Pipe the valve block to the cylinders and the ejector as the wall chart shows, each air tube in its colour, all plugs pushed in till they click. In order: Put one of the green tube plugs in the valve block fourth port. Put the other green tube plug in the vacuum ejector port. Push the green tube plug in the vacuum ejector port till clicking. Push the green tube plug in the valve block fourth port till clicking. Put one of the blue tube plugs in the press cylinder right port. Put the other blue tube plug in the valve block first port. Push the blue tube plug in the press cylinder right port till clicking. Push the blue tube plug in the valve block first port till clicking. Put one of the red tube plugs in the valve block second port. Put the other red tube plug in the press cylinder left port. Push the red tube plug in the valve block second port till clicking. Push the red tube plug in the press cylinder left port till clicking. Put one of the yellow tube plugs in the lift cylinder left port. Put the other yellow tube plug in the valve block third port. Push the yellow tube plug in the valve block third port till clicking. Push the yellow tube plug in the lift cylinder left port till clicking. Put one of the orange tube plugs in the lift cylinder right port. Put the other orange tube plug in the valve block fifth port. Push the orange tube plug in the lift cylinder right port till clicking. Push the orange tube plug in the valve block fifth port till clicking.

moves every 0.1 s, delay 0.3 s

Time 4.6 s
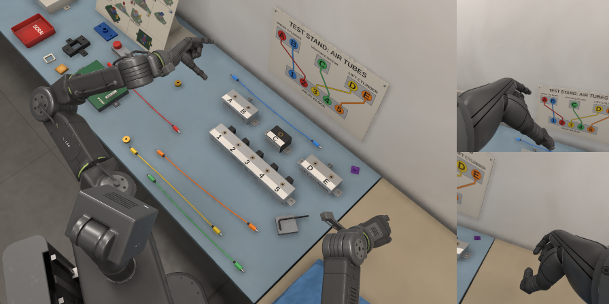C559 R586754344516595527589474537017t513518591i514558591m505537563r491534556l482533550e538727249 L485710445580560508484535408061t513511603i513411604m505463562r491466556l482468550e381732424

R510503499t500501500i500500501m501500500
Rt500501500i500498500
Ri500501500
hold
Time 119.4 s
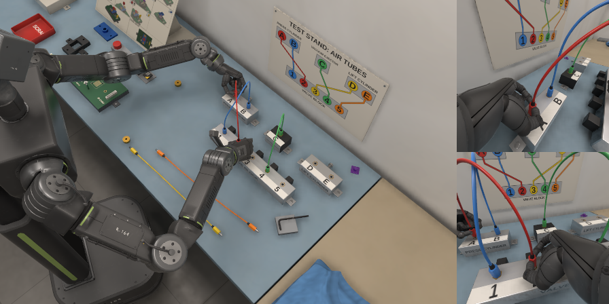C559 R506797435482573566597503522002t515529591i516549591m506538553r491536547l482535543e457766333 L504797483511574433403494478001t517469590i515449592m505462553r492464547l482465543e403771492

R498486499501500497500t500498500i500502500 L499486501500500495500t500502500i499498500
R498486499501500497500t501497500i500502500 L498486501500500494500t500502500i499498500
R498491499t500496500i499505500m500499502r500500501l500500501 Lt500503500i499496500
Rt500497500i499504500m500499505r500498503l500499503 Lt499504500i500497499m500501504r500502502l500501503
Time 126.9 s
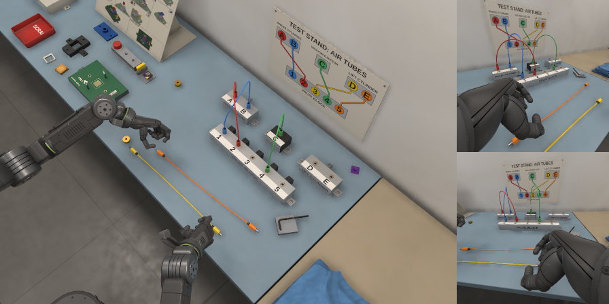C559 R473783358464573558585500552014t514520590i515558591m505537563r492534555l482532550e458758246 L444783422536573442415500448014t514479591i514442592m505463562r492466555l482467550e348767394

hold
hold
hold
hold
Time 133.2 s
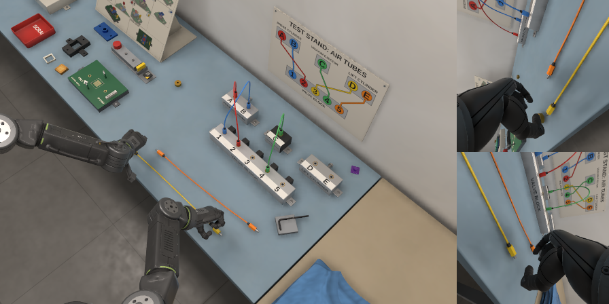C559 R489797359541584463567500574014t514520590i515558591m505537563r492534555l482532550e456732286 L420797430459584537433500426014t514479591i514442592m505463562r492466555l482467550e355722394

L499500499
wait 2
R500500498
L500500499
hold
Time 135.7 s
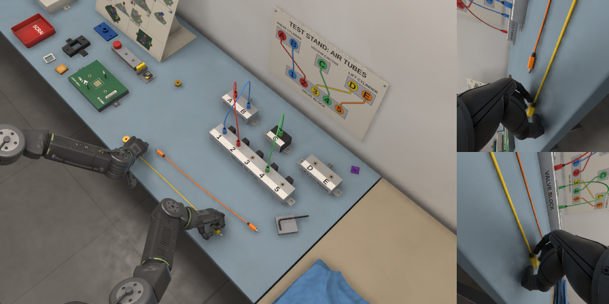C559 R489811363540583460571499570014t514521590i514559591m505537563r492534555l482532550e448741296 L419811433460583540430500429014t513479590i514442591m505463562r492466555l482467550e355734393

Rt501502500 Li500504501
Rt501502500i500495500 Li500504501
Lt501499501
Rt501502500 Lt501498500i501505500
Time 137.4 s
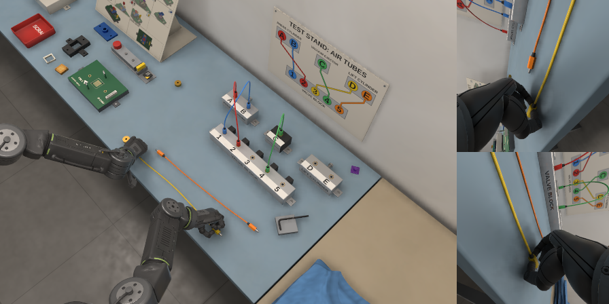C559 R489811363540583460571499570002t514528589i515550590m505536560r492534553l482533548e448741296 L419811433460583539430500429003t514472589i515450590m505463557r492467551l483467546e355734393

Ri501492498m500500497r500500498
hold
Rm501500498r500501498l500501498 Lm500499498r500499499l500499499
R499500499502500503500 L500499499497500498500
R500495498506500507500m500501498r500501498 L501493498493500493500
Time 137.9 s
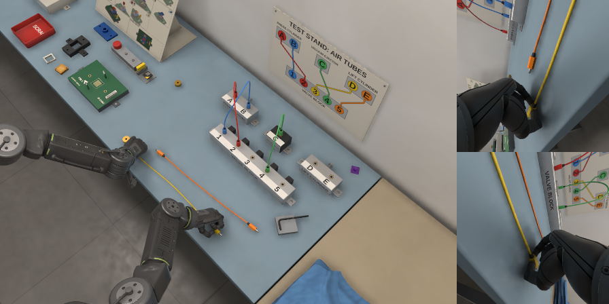C559 R489811363540583460571499570002t514529590i515550590m505536556r492534550l482534545e448741296 L419811433460583539430500429002t514472590i515450590m506463554r492467549l483467544e355734393

R500489498511500511500 L503487496488500488500
R501483497514500514500 L504481495485500485500r499499499l500499500
R501479498516500516500t501505498i501496498r500501499 L505478494483500483500t500496498i500504499
R501479497517500517500t500502499i500498499 L505477493483500482500i500503499m500500501r499499500
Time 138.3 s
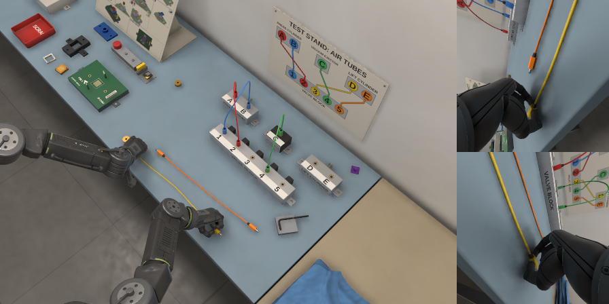C559 R489810364538585462571500570002t514529590i515550591m506537554r492535548l482535543e449741295 L419811433462585537430500429003t514472590i515451591m506462552r492466548l482466543e354733394

R502480498517500517500m500500501r500501500 L507478493482500482500
R502481498517500517500t500503498i501497498l500500501 L508480492482500482500m500500502e478494507
R503482499518500517500r500500501e512501473 L509482491482499482500
R503483499518501516500m500500501 L509482489483498481500l500500501
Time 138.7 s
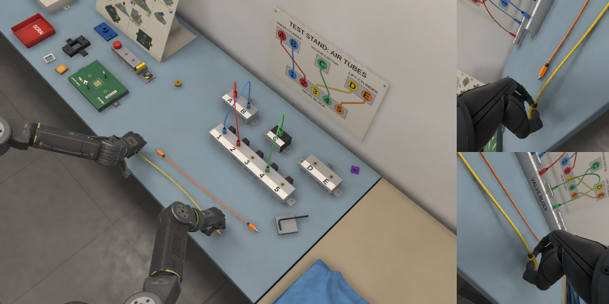C559 R489805364523595477571500570003t515528590i515550591m505537553r492536547l482535543e456737286 L421805431478595521430500429003t515472590i515451592m506462552r491465548l482465543e345730398

R503484499518501516500i500498499 L510483487483497481500i501504498
R503484500517502516500 L511484486483496481500
R503485501517502516500l501499500 L512486485483495482500e489504502
R503486502518503516500i501497499 L512487483484495482500t500497499e492506502
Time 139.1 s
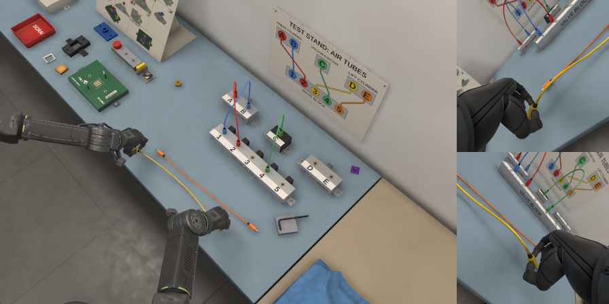C559 R489800364504600496571500570003t515528590i516550591m505537554r492536548l482535544e460736277 L425799428498600502431500428003t514472590i515450592m506462554r491465548l482465544e338729401

R504487502518504516500 L513488482485493481500m500501500e490506501
R504488503518504516500 L513488481485492481500
R504489504518505515500 L514489480486491481500
R504490504518506515500 L514491479486491481500
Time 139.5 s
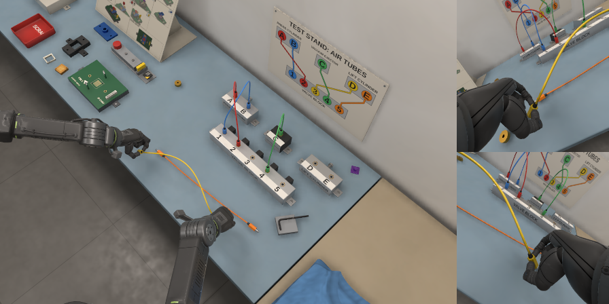C559 R490795365486598515573500569003t515528590i515550591m505537554r492536548l482534544e462737270 L429794423519597484434500425003t514472590i515451591m505462554r491465548l482465544e333730402

R504491504518506514500 L515491477487490481500
R504491504518507514500 L516492477488489481500
R504492505519507513500 L517493476488488481500
R503493505519508513500 L518494476489488480500t501496498
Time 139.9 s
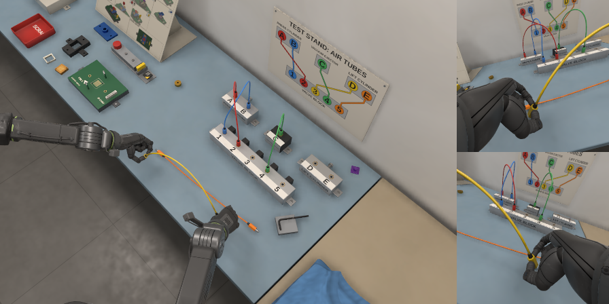C559 R491791368471589535576500565003t515528590i516550591m505537554r492536548l482534544e463740266 L435791416541587472442501418003t514473591i516451591m506463554r491465548l482465544e330734402

R503494505519508513500 L519494475490488480500
R503494504519508512500 L520495475491487480500t501495498i501504498e507542488
R504494503519509511500 L523495473492485480500t501494497i501505497m500499499r500499499l500500499e513544484
R507495502518510511500 L525496471493483482500t501493497i501506497e520545479
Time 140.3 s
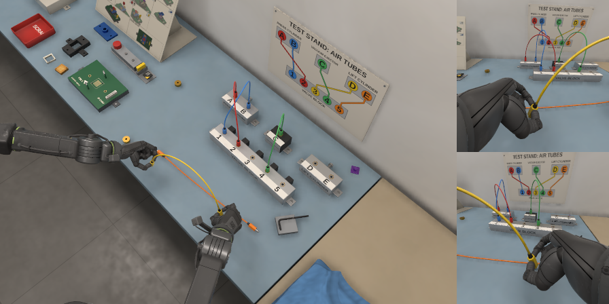C559 R492788370461574554581500558003t515528590i516550591m505537554r492536548l482534544e462745263 L441788409562572468453501412003t514473591i516451591m506463554r491465548l482465544e329742401

R512495500516511509500t500503499 L526495469495482485500t501492497i501507497
R518496496511513506500 L525495470497481490500t501491496m500500499
R518496495507511503500 L520496476498484494500
L512497485
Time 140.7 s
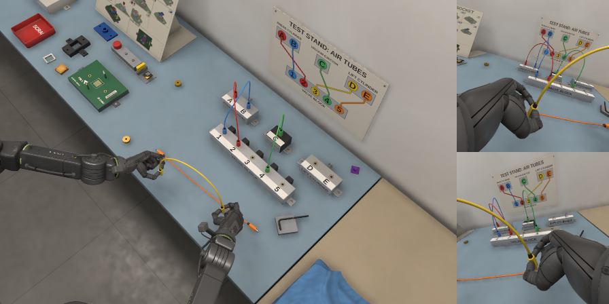C559 R494786372459556572587499550003t515528590i516550591m505537554r492536548l482534544e461751261 L449786401580554473468501405003t515472590i516451591m505462554r491464548l481465543e332756396

Lt500495497i500505497
R500498499 L500499498500498499500t500497499i500503499
R498499499500501500500 Lm500500501
R498499499 Lr500500501l501500501
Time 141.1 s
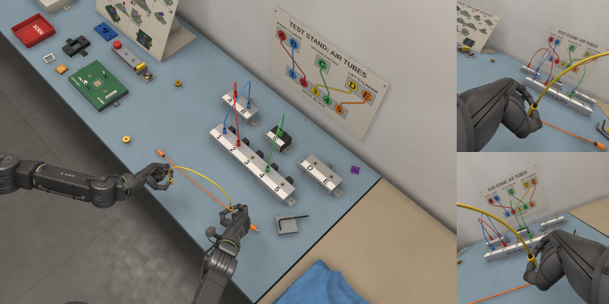C559 R500785372465546582592500539003t515528590i516550591m505537554r492536548l482534544e461752260 L457785393588546487485500401003t515472590i516451591m506462553r491464547l481465543e341765389

Lt501496498
hold
hold
hold
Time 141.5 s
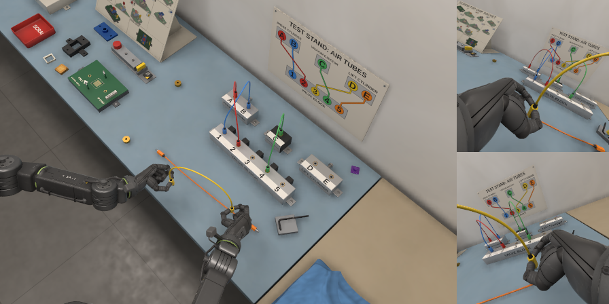C559 R500785371466546582592500538003t515528590i516550591m505537554r492536548l482534544e461752260 L457785393588545488487500401003t514473591i515451592m506462553r491464547l481465543e341766388

hold
R497498500 L499499500
R496497500
hold
R497498499
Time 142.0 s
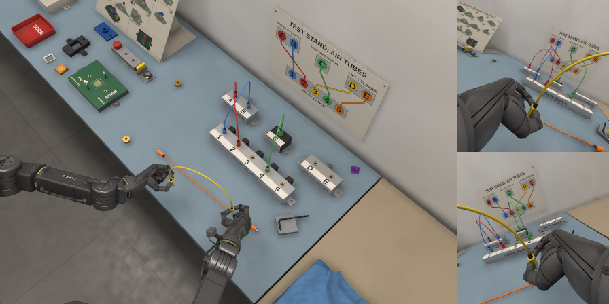C559 R500785371466546582592500538003t515528590i516550591m505537554r492536548l482534544e461752260 L457785393588545488487500401003t515473591i515451592m505462554r491464548l482465544e341766388

hold
hold
B501499501
B504494503
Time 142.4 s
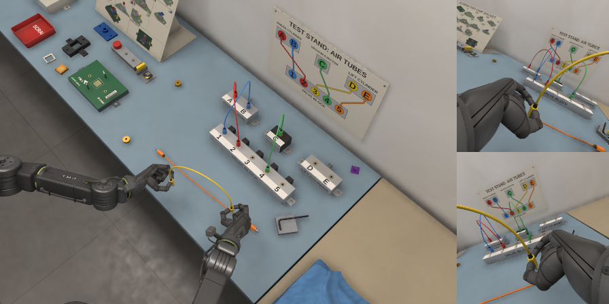C559 R500784372466545582592500538003t515528590i516550591m505537554r492536548l482534544e461751260 L457785393588545488487500401003t515473591i515451592m505462554r491464548l482465544e341766388

L499499500 B510486507
B516479512
B521472516
B525465519
B529460523
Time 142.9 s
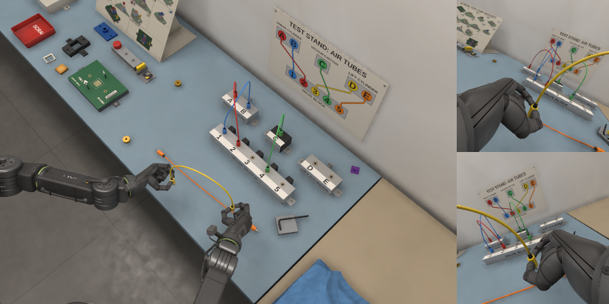C559 R501784373465546582592500539003t515528590i516550591m505537554r492536548l482534544e465751261 L458784394589545489488500401003t515473591i515451592m505462554r491464548l482465544e344766388

B533455526
B537451527
B539448529
B541447530
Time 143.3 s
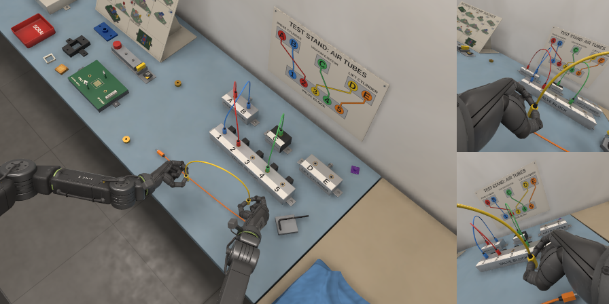C559 R514784378461546580590500544003t515528590i516550591m505537554r492536548l482534544e483751265 L470784397589545494493500400003t515473591i515451592m505462554r491464548l482465544e355766384

B541446531
B541445531
B541446531
B539448530
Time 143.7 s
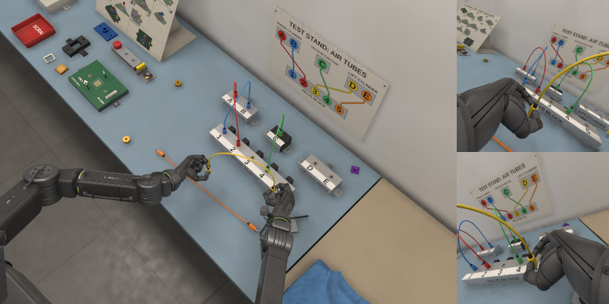C559 R532784388454546576585500552003t515528590i516550591m505537554r492536548l482534544e511751272 L487784403589545502502500400003t515473591i515451592m505462554r491464548l482465544e373766380

B537451528
B534455525
B530460522
B525465520
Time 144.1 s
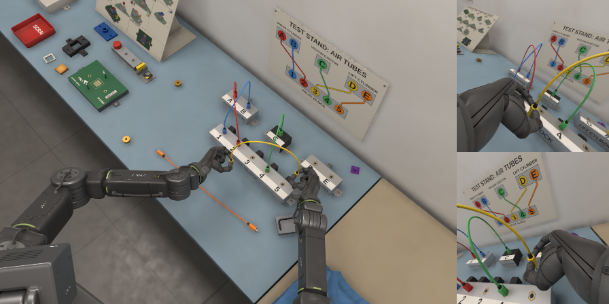C559 R550784401447545571580500560003t515528590i516550591m505537554r492536548l482534544e540751283 L503784411588545510512500401003t515473591i515451592m505462554r491464548l482465544e392766378

B521471516
Lt499496498m500501501 B516479512
B510486508
B505493504
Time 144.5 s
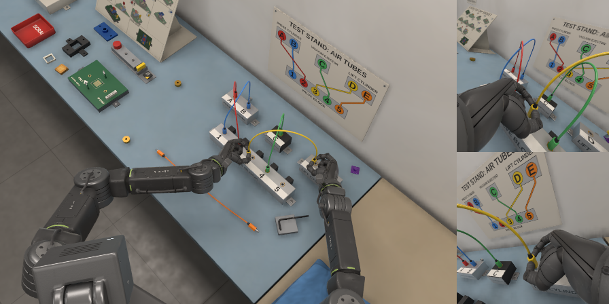C559 R563785412442545567576500565003t515528590i516550591m505537554r492536548l482534544e561751293 L515785418588546516519500402003t515473591i515451592m505462554r491464548l482465544e406766377

hold
hold
hold
hold
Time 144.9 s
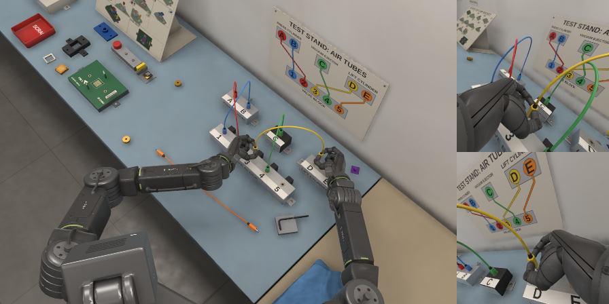C559 R567785416440545566574500567003t515528590i516550591m505537554r492536548l482534544e569751298 L520785421587545519521500402003t514472590i515451592m506463555r491464548l482465544e412766378

hold
hold
hold
R502509493 L503508495
